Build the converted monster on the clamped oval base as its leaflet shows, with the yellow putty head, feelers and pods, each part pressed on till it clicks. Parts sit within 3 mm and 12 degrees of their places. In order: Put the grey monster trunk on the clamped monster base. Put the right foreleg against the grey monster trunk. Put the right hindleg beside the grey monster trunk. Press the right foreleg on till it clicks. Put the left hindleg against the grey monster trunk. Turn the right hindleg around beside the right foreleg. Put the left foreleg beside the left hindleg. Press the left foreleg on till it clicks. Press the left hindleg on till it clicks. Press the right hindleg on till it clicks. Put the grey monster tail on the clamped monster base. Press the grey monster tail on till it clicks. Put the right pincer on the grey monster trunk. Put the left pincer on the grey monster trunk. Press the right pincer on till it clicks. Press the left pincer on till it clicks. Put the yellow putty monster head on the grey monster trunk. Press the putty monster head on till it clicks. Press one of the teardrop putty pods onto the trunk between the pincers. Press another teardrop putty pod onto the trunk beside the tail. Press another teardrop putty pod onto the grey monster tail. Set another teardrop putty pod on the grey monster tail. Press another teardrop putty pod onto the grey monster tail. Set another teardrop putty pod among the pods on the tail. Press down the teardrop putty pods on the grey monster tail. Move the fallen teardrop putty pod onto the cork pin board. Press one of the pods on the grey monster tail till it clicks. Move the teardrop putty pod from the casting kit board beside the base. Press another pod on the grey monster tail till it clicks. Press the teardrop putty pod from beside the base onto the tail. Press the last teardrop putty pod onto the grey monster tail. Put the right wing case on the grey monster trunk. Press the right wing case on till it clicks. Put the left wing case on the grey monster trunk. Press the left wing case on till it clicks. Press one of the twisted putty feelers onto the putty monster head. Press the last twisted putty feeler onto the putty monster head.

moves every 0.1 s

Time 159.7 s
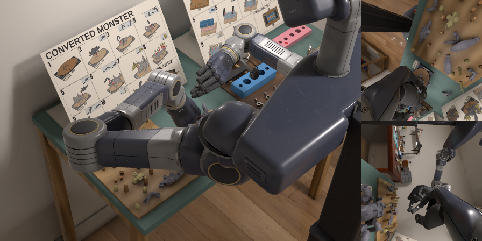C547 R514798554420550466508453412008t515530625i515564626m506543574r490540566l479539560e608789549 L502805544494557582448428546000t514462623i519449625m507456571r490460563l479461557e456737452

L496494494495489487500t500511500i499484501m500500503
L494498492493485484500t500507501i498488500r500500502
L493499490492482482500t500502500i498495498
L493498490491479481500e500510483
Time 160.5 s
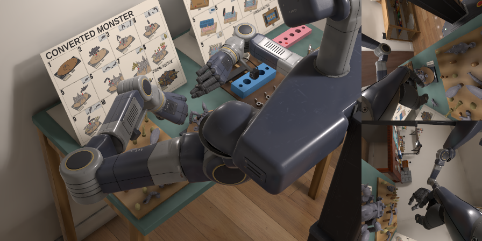C547 R514797554420550466508453412008t515530625i515564626m506543574r490540566l479539560e608789549 L496803536488578561404475514009t515470624i516437625m507456574r490460566l479461559e456745438

L493499490493475486500t500499500e501502483
L493499490493475487500e500499482
L493498490493474487500e501498483
L494498490494473488500e501496483
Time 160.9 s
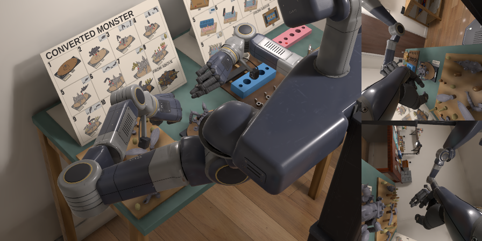C547 R514797554420550466508453412008t515530625i515564626m506543574r490540566l479539560e608789549 L492803531484588545404497472008t515469624i516437625m507456574r490460566l479461559e456745430

L494499490494473490500
L493499490494472491500
L493499490494472492500
L493499490495472493500
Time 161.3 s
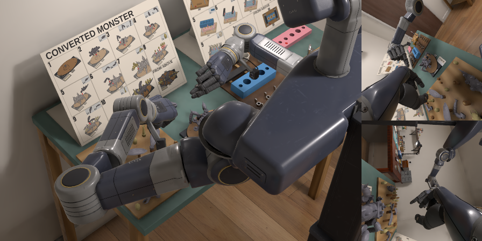C547 R514797554420550466508453412008t515530625i515564626m506543574r490540566l479539560e608789549 L488804526480594529424504435008t515469624i516437625m507456574r490460566l479461559e456741424

L493499491495471495500
L494499490495470496500
L494500490495470496500
L494509491496472498500
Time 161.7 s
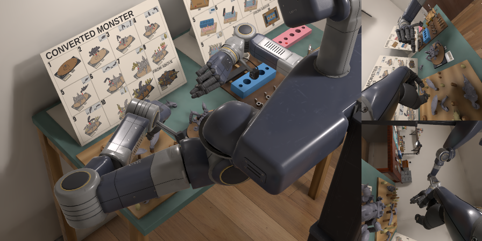C547 R514797554420550466508453412008t515530625i515564626m506543574r490540566l479539560e608789549 L485804521477596513459502409008t515469624i516437625m507456574r490460566l479461559e457740420

L494524493497476500500
L496536495498483500500t500499500
L498541498499492500500
L500537499e509520501
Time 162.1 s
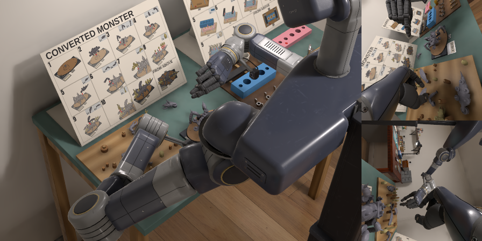C547 R514797554420550466508453412008t515530625i515564626m506543574r490540566l479539560e608789549 L483820519476597505478500402007t515468624i516437625m507456574r490460566l479461559e462756419

L499527499
L499515500
L499506500
hold
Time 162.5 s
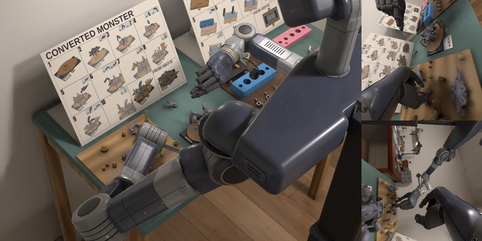C547 R514798554420550466508453412008t515530625i515564626m506543574r490540566l479539560e608789549 L482826519475597505478500402007t515468624i516437625m507456574r490460566l479461559e464759419

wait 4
L502499500
hold
hold
L500499499
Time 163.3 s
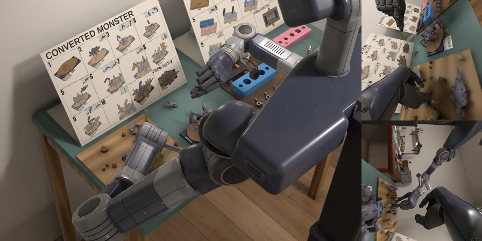C547 R514797554420550466508453412008t515530625i515564626m506543574r490540566l479539560e608789549 L483826520475597505478500402007t515468624i516437625m507456574r490460566l479461559e464759419

hold
hold
L500503499500503500500
L498507499500505500500
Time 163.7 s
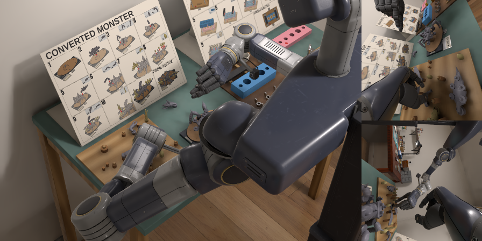C547 R514797554420550466508453412008t515530625i515564626m506543574r490540566l479539560e608789549 L482827519475597506475500403007t515468624i516437625m507456574r490460566l479461559e464758419

L496510499500504500500
L496511499
L498509499500501500500
L499507500
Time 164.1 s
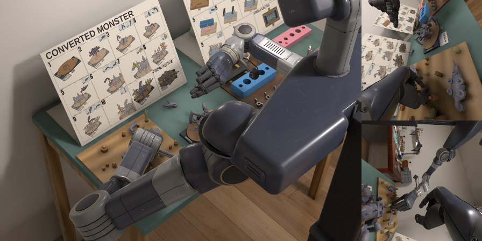C547 R514798554420550466508453412008t515530625i515564626m506543574r490540566l479539560e608789549 L480831519476597507473500404007t515468624i516437625m507456574r490460566l479461559e463757420

hold
L501501499
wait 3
Li499501501
hold
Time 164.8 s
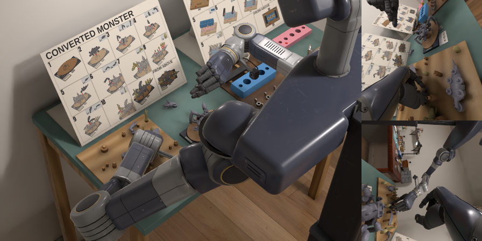C547 R514797554420550466508453412008t515530625i515564626m506543574r490540566l479539560e608789549 L480831519476597507472500404007t515468624i515437625m507456574r490460566l479461559e463758420

hold
L500501499i500501500
hold
Li500501499
hold
Lt500496501i501506500
Lt500496500i501504500
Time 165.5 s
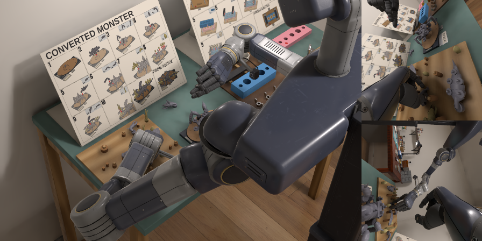C547 R514797554420550466508453412008t515530625i515564626m506543574r490540566l479539560e608789549 L481831520476597507472500404005t515467625i515438626m507456574r490460566l479461559e463758420

Lt500496500i501505500
Lt500495500i501508499
hold
Lt500496500i501509499
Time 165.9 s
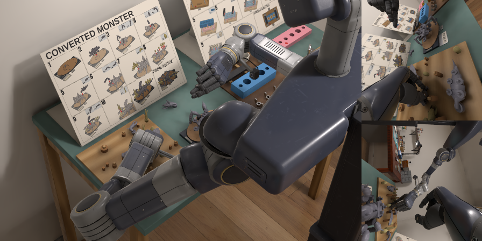C547 R514797554420550466508453412008t515530625i515564626m506543574r490540566l479539560e608789549 L481831520476597507472500404000t515462625i516442627m507456574r490460566l479461559e463758420

Lt500495500
Lt500496499i501507498
Lt501492497i502511496m500500498r500500498l500500498
Lt501490496i502514495m500500497r500500497
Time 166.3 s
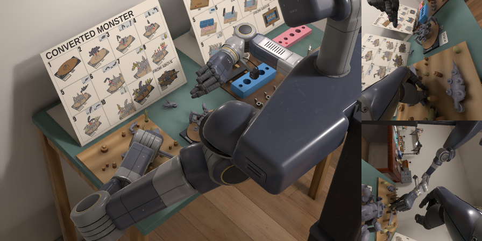C547 R514797554420550466508453412008t515530625i515564626m506543574r490540566l479539560e608789549 L481831520476597507472500404000t515461625i516444627m507456574r490460565l479461559e463758420

Lm500500497l501500497
Lt501492498i502511497m500500497r500500497
L500500498m500500497r500500497l501499498
L501497498m500500497l500500498
L502493497
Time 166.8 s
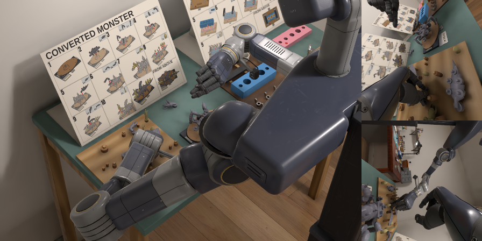C547 R514798554420550466508453412008t515530625i515564626m506543574r490540566l479539560e608789549 L481831519476597507472500404000t515461625i516445627m507456569r490460561l479460555e463758420

L504487496t501491497m500500497r500499498l500499498
L505478496t501493498i501506498m500500498
L504467497l500499500
L503456499500501500500m500500501r500499500
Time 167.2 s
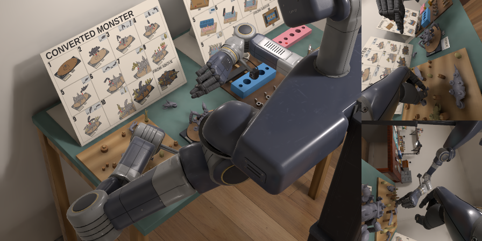C547 R514797554420550466508453412008t515530625i515564626m506543574r490540566l479539560e608789549 L482822518476597507472500404000t515461625i517445626m507456566r490459559l479459553e462753418

L503447500501504500500l500501501
L504453500502512500500
L507472501503521500500t501492497i501508497
L508487502505526500500t501491497i501509497l500500499
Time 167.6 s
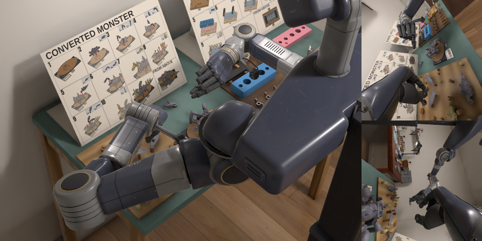C547 R514797554420550466508453412008t515530625i515564626m506543574r490540566l479539560e608789549 L484804518477596514456502410000t515461625i517445626m507456567r490458559l478460554e457735418

L506496502506527501500i501510497m500500499r499500499
L505499503506526503500
L507500503507527504500
L508500502508528505500t502491497
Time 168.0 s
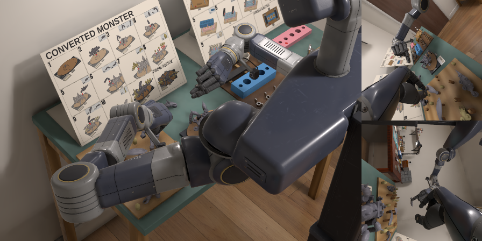C547 R514798554420550466508453412008t515530625i515564626m506543574r490540566l479539560e608789549 L486802520482594528428506431000t515461625i516445626m507456566r490459559l478460554e457734418

L508501502508528506500
R501499499 L508501502508528507500t501492498i502510497
R502499498 L508501502509527509500t500492498i502509497l501499500e502516508
R502499497 L508500502509526511500t500491497i502511496m500500499r500499499l501499499e500509510
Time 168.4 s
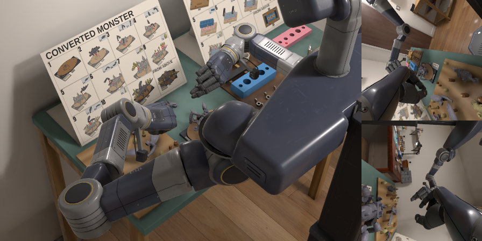C547 R514797554420550466508453412008t515530625i515564626m506543574r490540566l479539560e608789548 L490802522489588546405505468000t516459624i517448626m507456566r490459559l478460553e459745418

R503498497 L508501502509526512500t500489496i501511496m500499498r500499498l500499498e499507511
R503497496499500501500 L508501502510525512500i501511496m500499498r500499498e499505511
R503497495 L508501503510524513500m500499498
R504497494499500500500 L508500503511523515500t501492497i502510496m500500498r500499499l500499499
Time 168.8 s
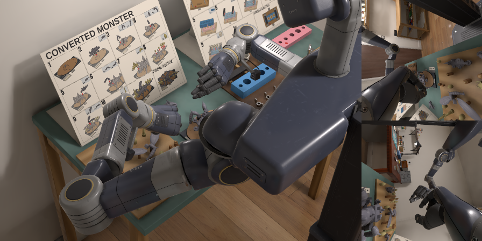C547 R515796552420549466508452413008t515530625i515564626m506543574r490540566l479539560e609790547 L493803524495578563401486509000t515458624i517449626m507455564r490457557l478459552e458747422

R505497492499500500500 L508501502511522516500t501496499i501505499m500501500r500499500l501500500
R505496489498500501500 L508501502511522516500t500496499m500501502r500501502l501501502e497496508
R505495484497500501500 L508501502512521517500i501504499m500501503r500501503
R504494480496499500500 L507501502512518517500t500496498m500500503r500501503l501501502
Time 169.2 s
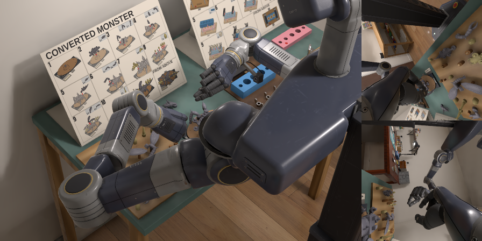C547 R516795549420548465509450414008t515530625i515564626m506543574r490540566l479539560e610792543 L496803526500567575413463533000t515459625i517448626m507456565r490458558l478459552e457747425

R501496479497499500500 L507501502510515515500
R496500480497500501500 L505502501508512512500m500500502l500500501
R489505482 L504505500506508509500l500500501
R485508485 L502506500503504505500t500496499e499499502
